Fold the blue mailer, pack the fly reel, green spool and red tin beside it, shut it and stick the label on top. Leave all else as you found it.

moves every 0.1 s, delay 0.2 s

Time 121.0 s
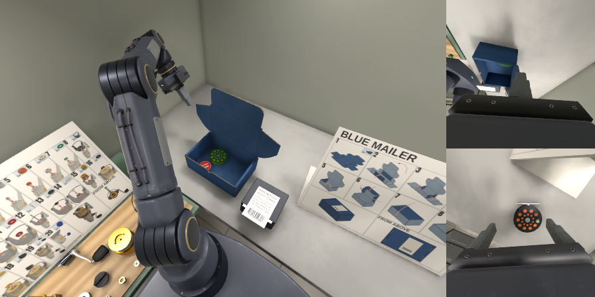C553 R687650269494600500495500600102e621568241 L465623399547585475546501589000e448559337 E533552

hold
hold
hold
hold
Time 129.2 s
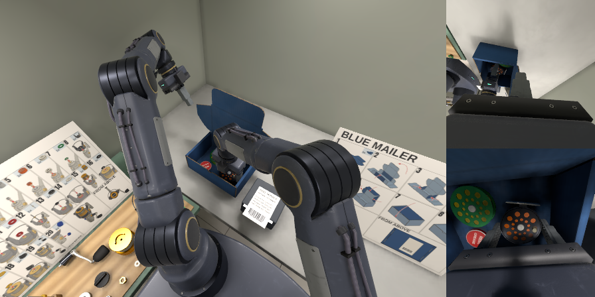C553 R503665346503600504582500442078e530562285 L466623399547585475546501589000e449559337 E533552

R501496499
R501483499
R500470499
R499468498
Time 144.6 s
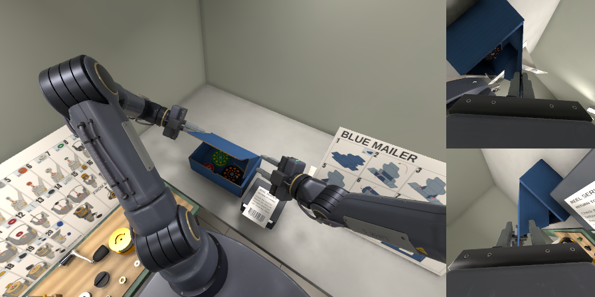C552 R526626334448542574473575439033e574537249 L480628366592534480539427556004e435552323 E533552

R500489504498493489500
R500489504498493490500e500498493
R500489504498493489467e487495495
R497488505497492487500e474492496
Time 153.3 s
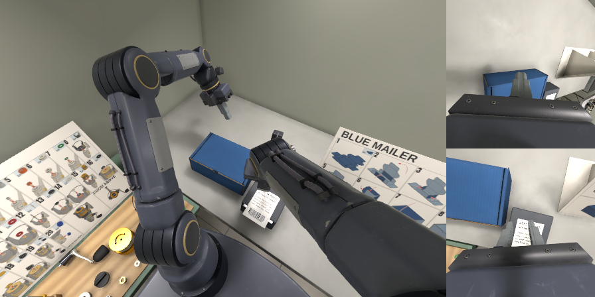C553 R529634322513594531596495473030e534534241 L503631389546586479576450459000e453552331 E533552

R554502465498493488500 L527496517507511511500
R555502465498493488500 L526496516506510511500
R554501466499493488500 L523496514506509510500
R550501468499493488500 L517497510505506507500
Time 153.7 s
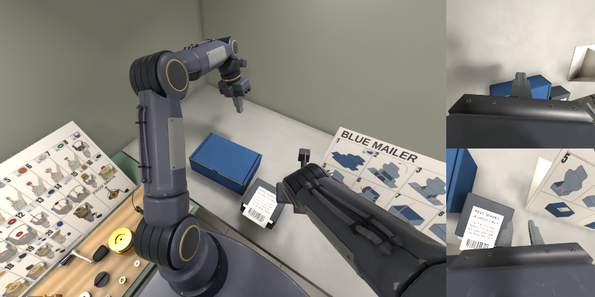C553 R554635307527591530596476486030e542531230 L516629398525595482574469441000e466556338 E533552

R543500472499494489500 L510498505503504504500
R532500478499496492500e508500486 L504499502
R521500486500498495500
R510499494500499497500
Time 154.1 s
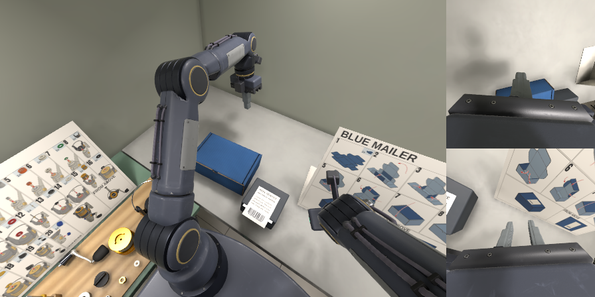C552 R574636295538587532592462496030e550530220 L522628402515598486572479433000e476561342 E533552

hold
hold
hold
hold
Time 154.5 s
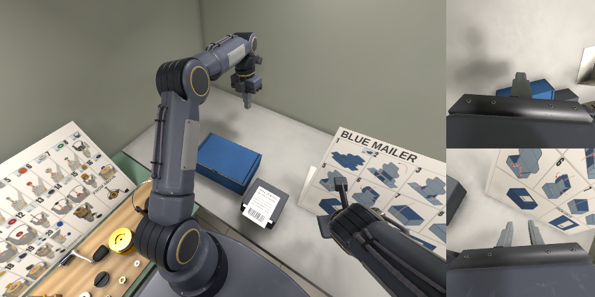C552 R578636292540586533591459498030e551530218 L522628402515598486572479433000e476561342 E533552

hold
L499499499
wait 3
B498500503
B490499513
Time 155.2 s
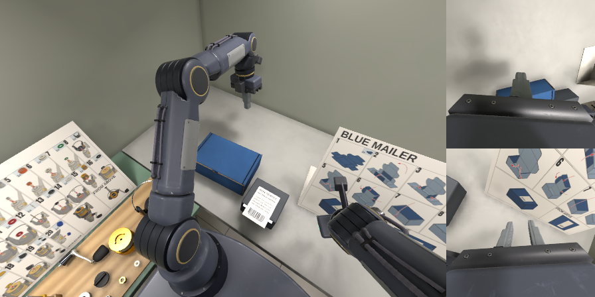C552 R578636293540586532591458497030e551530218 L521628402515598486572479433000e476561342 E533552

R499500498 B478497530
B466495547
B457493559
B452492565
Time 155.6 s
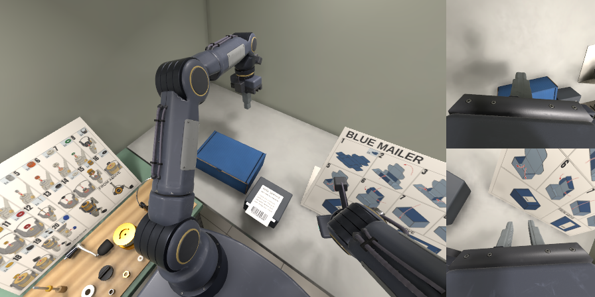C553 R577636292540586532591459497030e550530216 L521629402515598486572479433000e473561339 E533552

B451492568
B455493562
B462494553
B471496540
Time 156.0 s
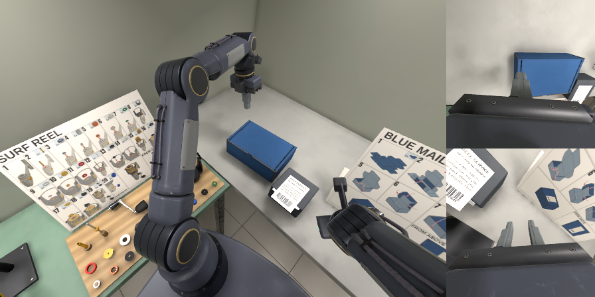C552 R578636292540586532591458497030e550530217 L521628402515598486572479433000e472561339 E533552

L501499500 B484498524
hold
hold
hold
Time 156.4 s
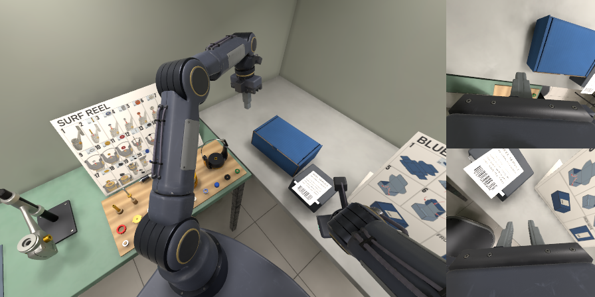C552 R578636293540586533591458497030e551530219 L522628402515598486572479433000e476561342 E533552

hold
hold
Re505500501
Re513500501
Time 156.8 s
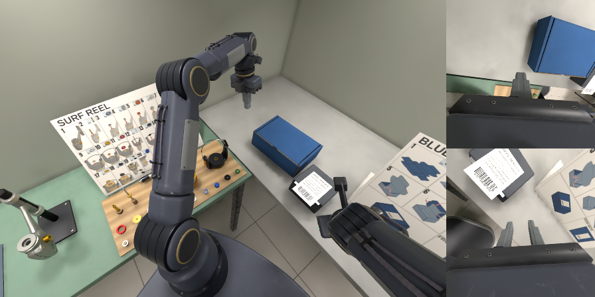C553 R578636292540586532591458497030e551530218 L521628402515598486572479433000e476561342 E533552

Re519500500
Re520501500
Re518501501
Re517502501 L500499499
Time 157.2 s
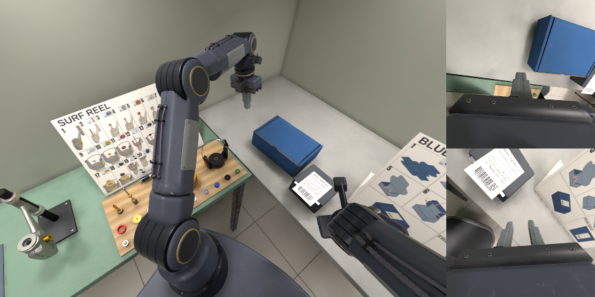C552 R578636292540586532591458497030e556530218 L521628402515598486572479433000e476561342 E533552

R498500501500499498500e507501505
R492502506499496494500e486499515
R484505513498491487500e461498530
R473508523497486477500e436503545
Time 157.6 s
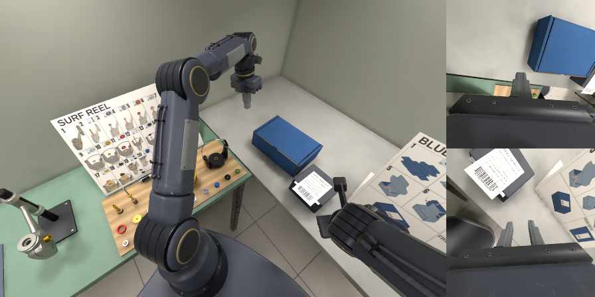C552 R577636293541585533591458498030e562530219 L521628402515598486572479433000e476561342 E533552

R465510530497482471500e416513550
R462511532496480470500e410526543
R465511530496481472500e422531532
R474508521497486479500e452526524
